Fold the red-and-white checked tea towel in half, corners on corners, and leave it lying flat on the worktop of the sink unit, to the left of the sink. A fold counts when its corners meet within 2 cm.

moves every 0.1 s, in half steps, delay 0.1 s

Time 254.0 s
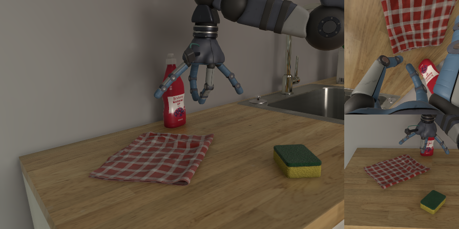C515 R518540431489599505467492594016t500494646i615500629m500526646r386500629e581501400

R500460500e502458500
R500458500e500458500
R500460500e502458500
R500470500e504458498
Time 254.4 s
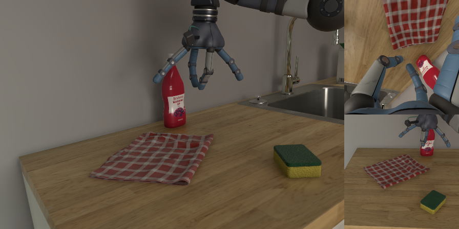C515 R518531431489599505467492594016t500494646i615500629m500526646r386500629e581491400

R500484500e504472498
hold
hold
hold
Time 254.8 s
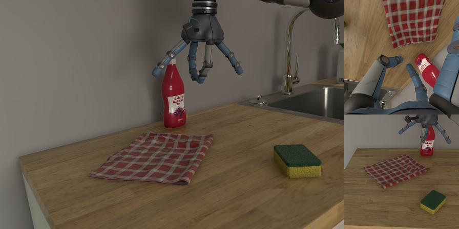C515 R518529431489599505467492594016t500494646i615500629m500526646r386500629e582488400

hold
Rt500499500m500500501
Rt500488504i496500503m500508503r504500503
R500500500t500464509i487500510m500525505r513500510
Rt500440505i478500515m500547503r522500515
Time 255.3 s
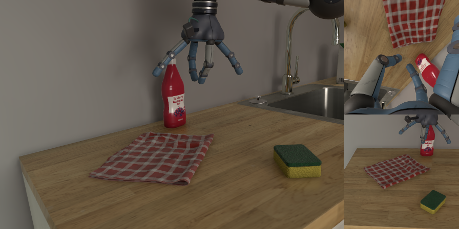C515 R518529431489599505467492594057t500469653i607500635m500542651r393500635e582488400

Rt500443499i476500514m500549498r523500514
Rt500460493m500535494r517500509
Rt500479494
Rt500489496
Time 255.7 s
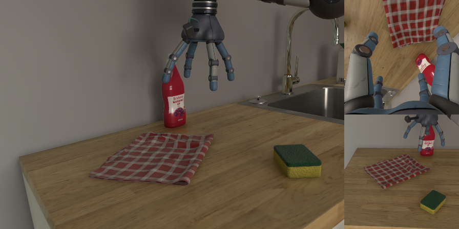C515 R518529431489599505467492594148t500419649i587500646m500583647r413500646e582488400

Rt500494498
hold
Rt500500499m500501500
Rt500501500
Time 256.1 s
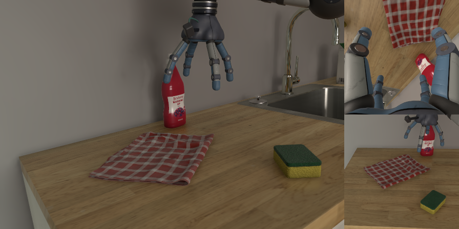C515 R518529431489599505467492594150t500413647i586500646m500586646r414500646e582488400

hold
hold
hold
hold
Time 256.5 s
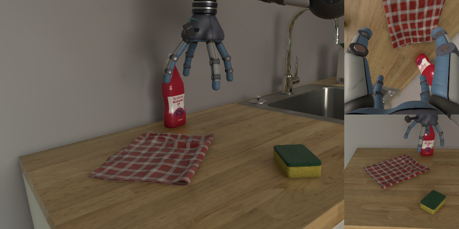C515 R518529431489599505467492594150t500414647i586500646m500586646r414500646e582488400

hold
hold
hold
hold
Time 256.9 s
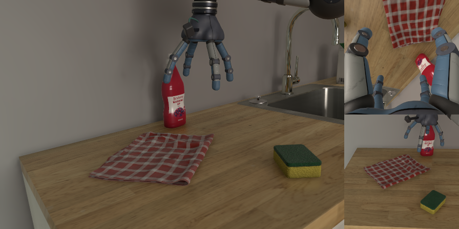C515 R518529431489599505467492594150t500414647i586500646m500586646r414500646e582488400

done
